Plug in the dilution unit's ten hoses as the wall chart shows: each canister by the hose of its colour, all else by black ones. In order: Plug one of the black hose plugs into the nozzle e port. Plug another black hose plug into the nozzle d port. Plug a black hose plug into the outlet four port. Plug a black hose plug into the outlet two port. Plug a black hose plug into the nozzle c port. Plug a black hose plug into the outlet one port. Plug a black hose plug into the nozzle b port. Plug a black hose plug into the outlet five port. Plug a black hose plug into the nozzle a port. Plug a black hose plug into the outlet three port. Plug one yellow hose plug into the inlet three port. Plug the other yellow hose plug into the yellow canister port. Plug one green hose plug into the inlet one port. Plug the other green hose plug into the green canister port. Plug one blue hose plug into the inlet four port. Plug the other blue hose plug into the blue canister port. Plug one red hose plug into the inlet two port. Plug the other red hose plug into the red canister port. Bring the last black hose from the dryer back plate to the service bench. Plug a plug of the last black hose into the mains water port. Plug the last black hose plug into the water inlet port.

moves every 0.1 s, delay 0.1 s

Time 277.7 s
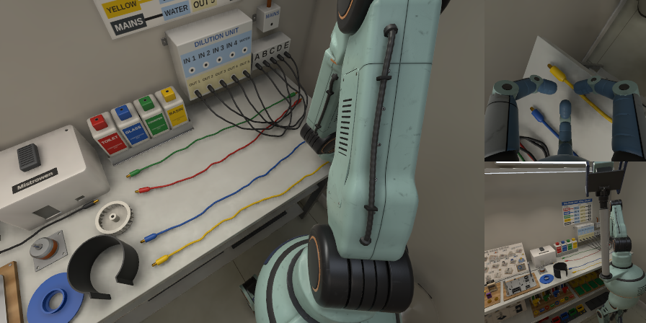C558 R582664363553579532432562460027t500478632i518511633m481511633e543529330 E468558

R501500501
R507501505500499500500
R514503510500497500500
R516504511500496500500
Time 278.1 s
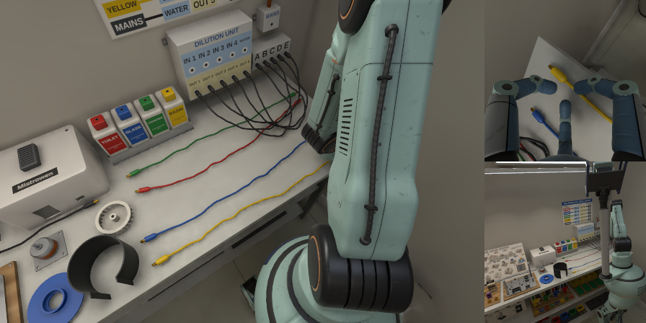C558 R583664364553579532433562459027t500478632i518511633m481511633e544529330 E468558

R514505510500497500500
R510507506500498500500
R506508504
R503508503
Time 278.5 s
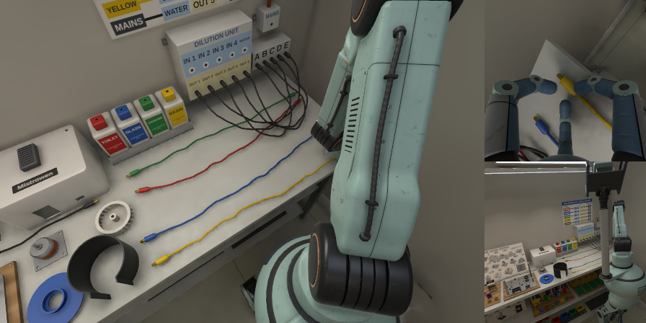C558 R589667368551579534435562456027t500478632i518511633m481511633e550532333 E468558

R501508501
R500507500
R500506500
R501505500
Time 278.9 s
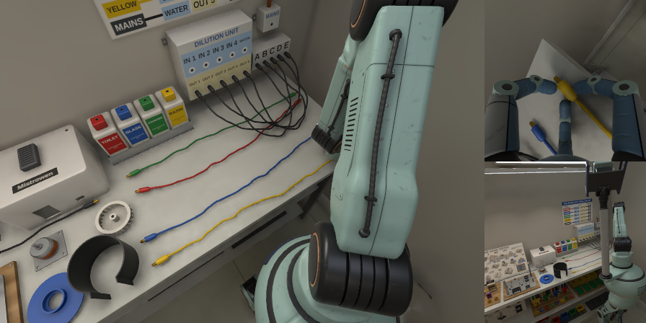C558 R590670368551579534435562456027t500478632i518511633m482510632e551535335 E468558

hold
Rm500503501
hold
Rt500505500i496499501m504501501
R501503501m504500501
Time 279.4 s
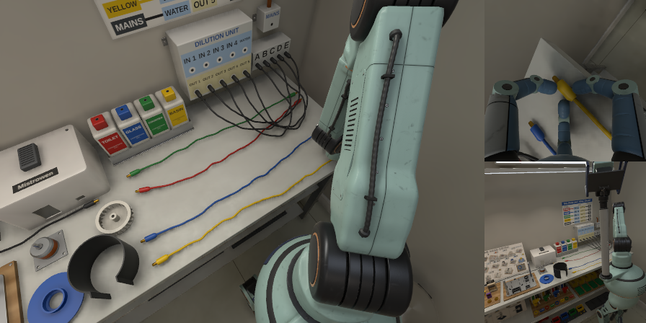C558 R590670368550579535434561456026t500479632i518509632m481508632e551535335 E468558

Rt500505500
Rt500504500i495499500m505500500
Rt500499500i494499500m505499500
Ri499502499m505499500
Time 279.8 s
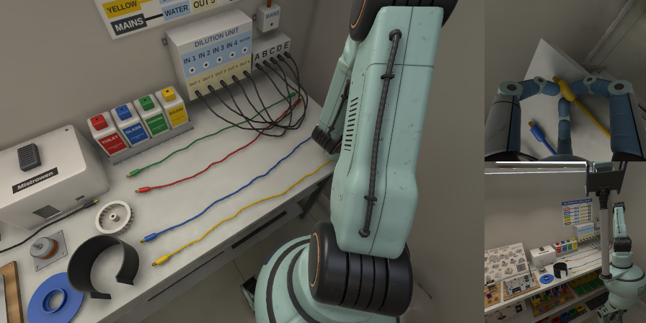C558 R590670368551579534434561456017t500483632i515507633m485507632e551535335 E468558

Rt500501499i496500498m502500499
Rt500504498i494499496m504500497
hold
Ri493499497
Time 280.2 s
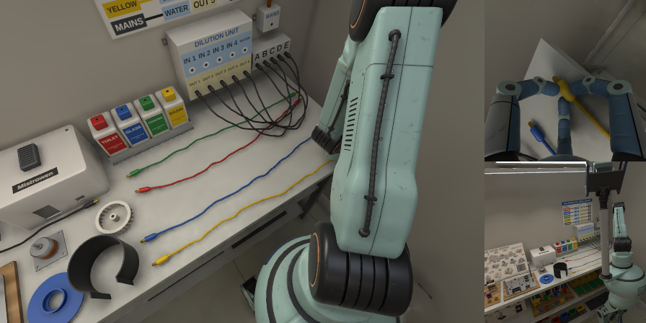C558 R590670368551579534435561456015t500483631i515506632m487506632e551535336 E468558

Rt500504499i493498497m505499497
Ri493498496m506498496
Ri492497495m507498496
R500500501
R500497501t500504499i490497494m508497495
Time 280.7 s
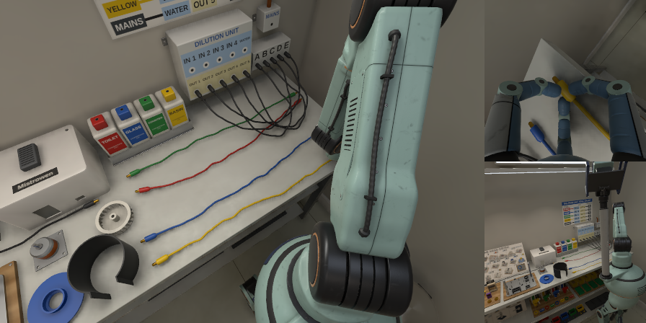C558 R590670368551579535435562456014t500485630i514506632m487506632e551535336 E468558

R501493501i490496494m509496494
R500491500m510496494
R500488499t500500501i492498496m507498496
R500486500
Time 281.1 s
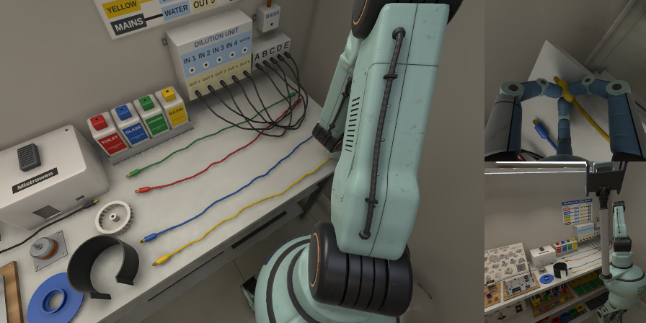C558 R590666368551579535435562456013t500487630i514506632m486505632e550532332 E468558

R500483500i492498495
R500482500m508499495
R500489500
hold
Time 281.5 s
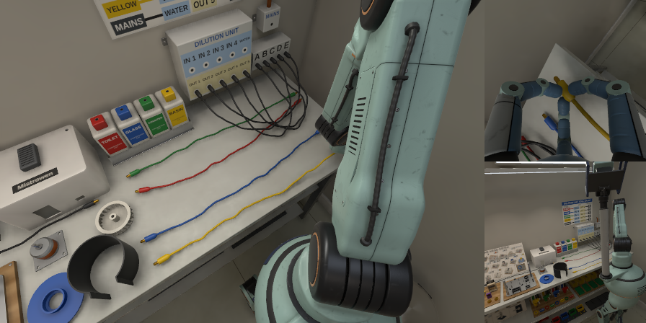C558 R590660368551579535435562456013t500487631i514506633m486506632e549526327 E468558

hold
hold
hold
hold
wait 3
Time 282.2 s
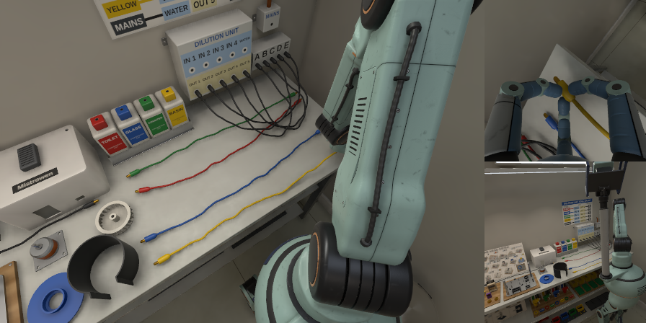C558 R590660369551579535435562456013t500487631i514506633m486506632e549526327 E468558

R497486506501498501500
R493473514502495502500
R488469524503493503500t500499501
R483470535503491503500m509499494
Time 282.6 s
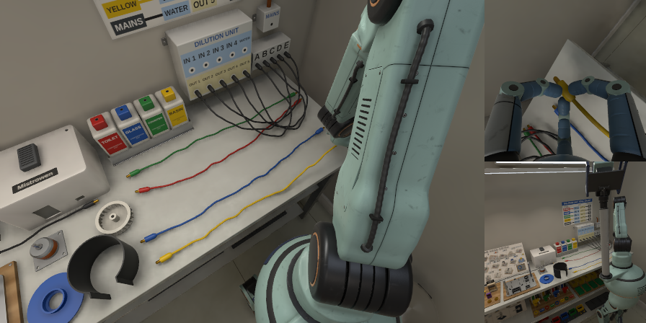C558 R588652373548579539436561454013t500487631i514506633m486506632e548522322 E468558

R480472541503489504500
R479472543503488504500
R479472543504488504500t500501500i490498494
R479473543504488504500t500502500i489498493m510498493
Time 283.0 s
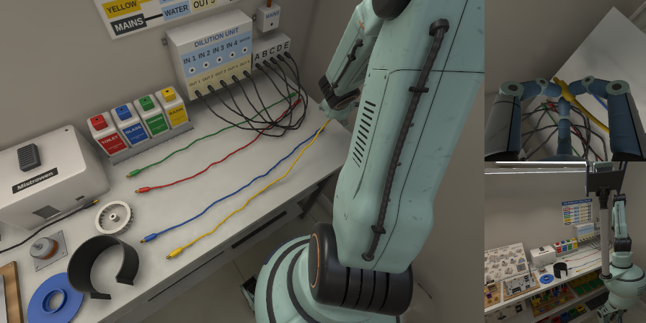C558 R578639391536579549441560447013t500486631i514505633m487506632e545517315 E468558

R479472544505487504500t500503499i488497492m511497492
R478472543505486504500
R475471540505485503500t500502499
R471470537505485503500
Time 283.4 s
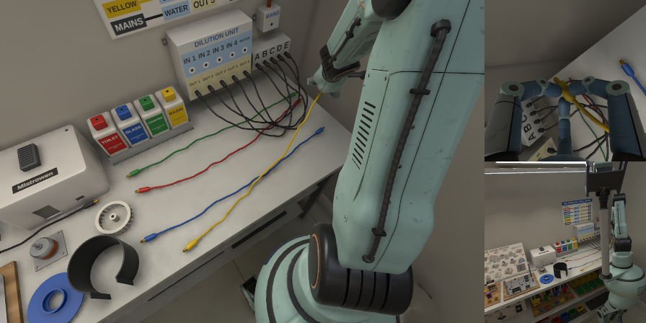C558 R568628410521577560449561440013t500487631i514506633m487506632e544516314 E468558

R467470531505484503500m512497492
R462470525505483503500
R458469519505483503500t500501500
R456471514506482503500i488497492
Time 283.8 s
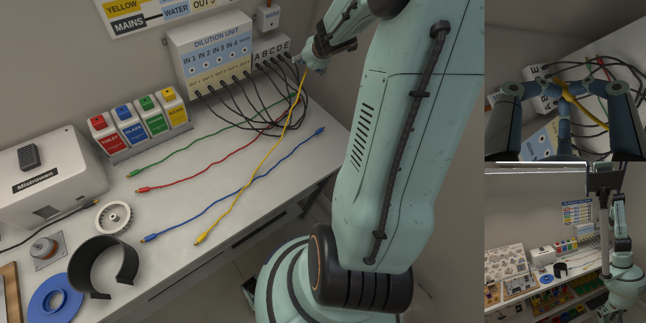C558 R552615423502573569462564433013t500487631i514506633m487506632e542515313 E468558

R454474509506481503500
R451478504505480504500
R450487494503481504500
R449496484501481504500
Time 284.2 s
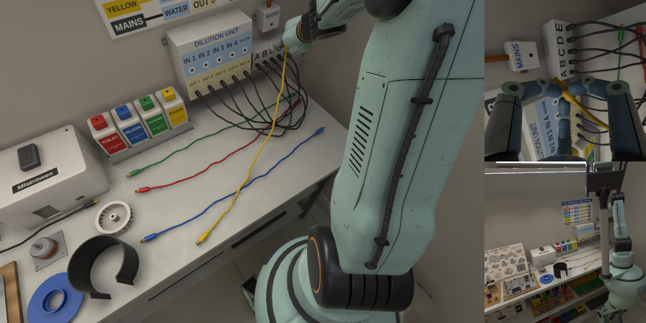C558 R530604425479567571479568430013t500487631i514506633m487506632e540513309 E468558

R452502477500481504500m512496491
R454507473500481504500
R453510473500481504500
R453512476500481505500i487498492
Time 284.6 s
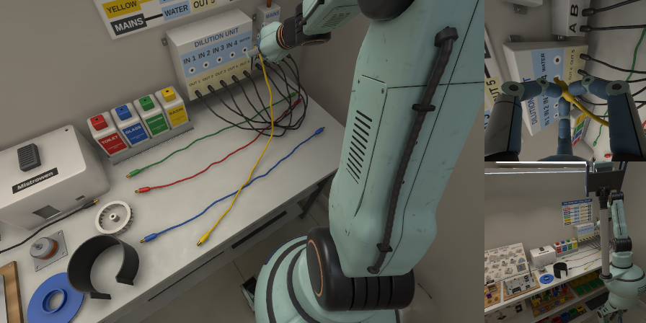C558 R509605415457564563496569427013t500487631i514506633m487506632e537512307 E468558

R457517486500483505500
R465522497500486505500
R475521506501490504500t500501501m511497492
R484519510501493503500
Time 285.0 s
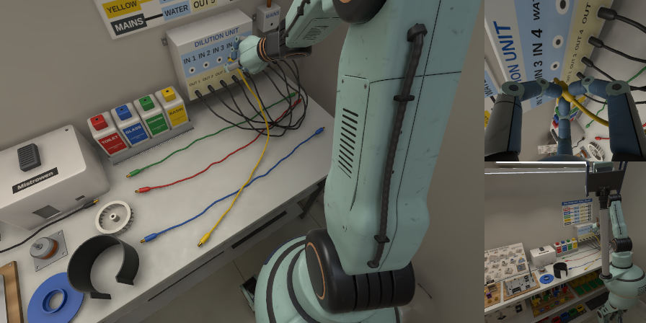C558 R490613412438560551509570429013t500487631i514506633m487506632e534517315 E468558

R489515510
R493511509500499501500t500499501i489499493m510497493
R496506505i490499494m509498494
hold
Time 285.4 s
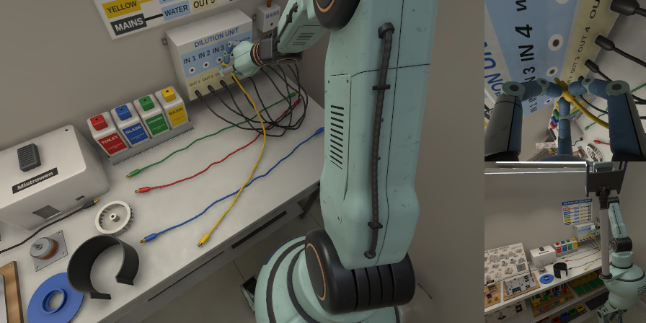C558 R486617415435558549510570430013t500487631i514506633m487506632e533521321 E468558

hold
hold
hold
hold
R499500504499503499500
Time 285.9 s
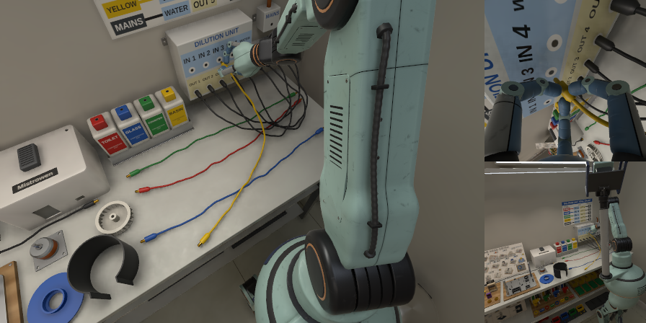C558 R486617415435558549510571430014t500486632i514506633m486506632e532522321 E468558

R497499507498505499500
R496499507
R496500506
R497500505502502501500
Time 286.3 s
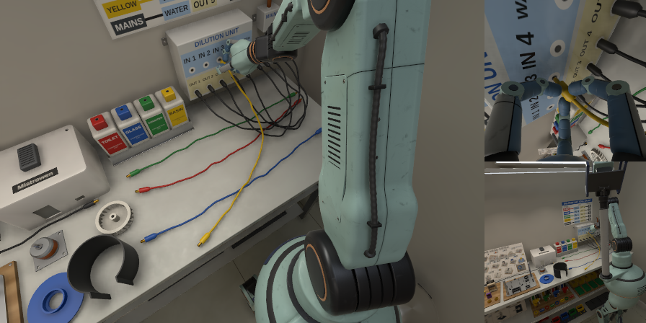C558 R485617418438560551508569428014t500486632i514506633m486506632e531522321 E468558

R498499504504503503500
R499499502504502502500i490500494m509497494
Rt500501498i494498497m505498497
Rt500502498i493498496m506497497
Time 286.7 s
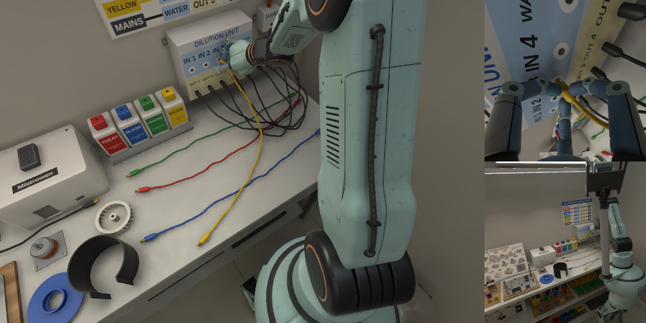C558 R484617419438556555504572431014t500486632i514506632m486507632e531523322 E468558

Rt500502497i492497495m507496496
Rt500502498i491497494m508496495
Rt500502498i490496494m510496494
Rt500502499i490496494m510496494
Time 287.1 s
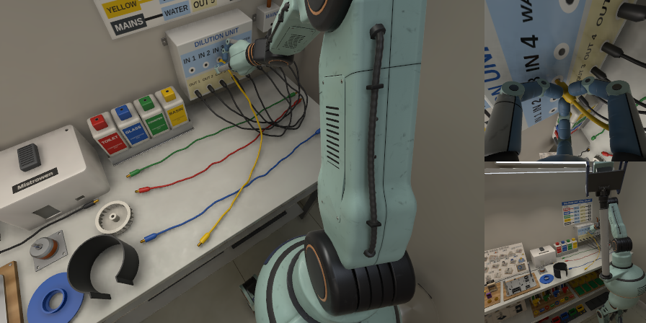C558 R484617419438556555504573431012t500488629i513506632m486506632e531522322 E468558

hold
hold
R499500501500500501500
R498499503502501502500t500504498i486494490m514494491
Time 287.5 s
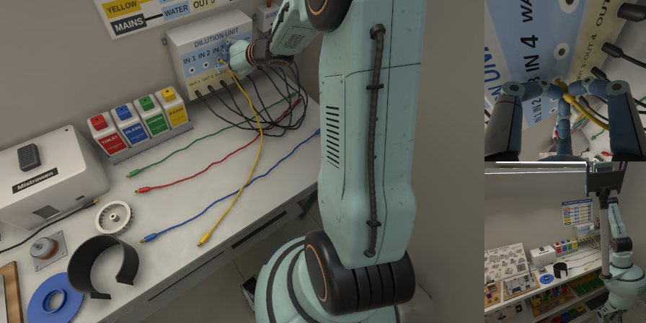C558 R484617419438556555504573431012t500489629i514506632m486506632e531522322 E468558

R498499505504503503500t500505498i485494490m514493490
R498499504504502502500m515493490
R498499504t500504498i485494489
R497500505m515493489
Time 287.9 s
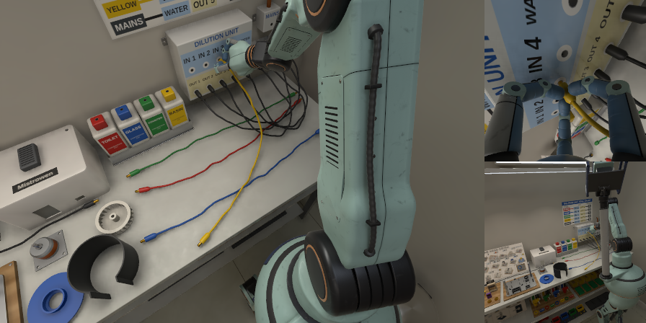C558 R484616420438551559500576435011t500490629i514505632m486507632e530523323 E468558

R497500505i484494489
Rt500503498
hold
hold
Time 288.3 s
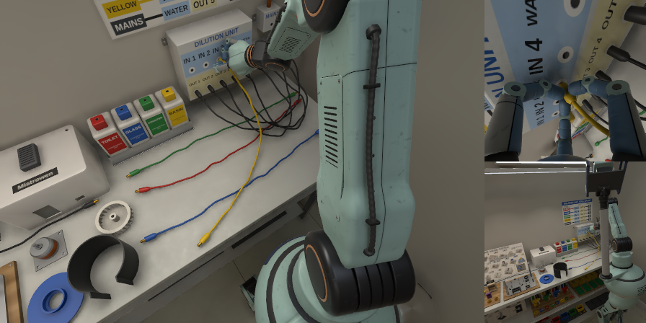C558 R483617421438551559500576435011t500490628i514505632m486507632e530523323 E468558

hold
Rm515492489
Rt500502499i489496493m510495493
Rt500501500i497499499m503499499
Rt500498500i501501500m499501500
Rt500496500i503502500m497502500
Ri503502500
hold
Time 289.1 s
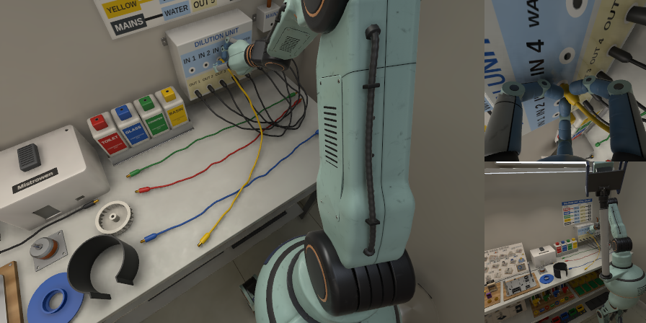C558 R483617422438551559500576435015t500488628i516506632m485508632e530523323 E468558

Rt500498501m499500500
hold
R500500499501501501500
R501501496506503504500
